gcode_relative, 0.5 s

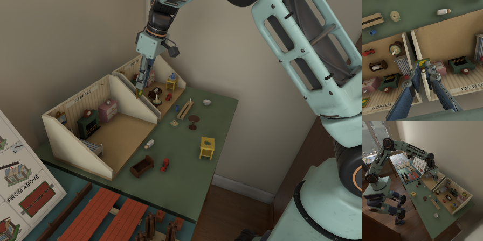R 667 -51 179, 24 8 -97, -35 94 -1, 13. Base. Camera 103 436 557, 50 -65 -58, -74 -66 10

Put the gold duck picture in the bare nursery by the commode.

G91 G1 X67.5 Y65.4 Z-7.4 A0.0 B0.0 C0.0 S9.3
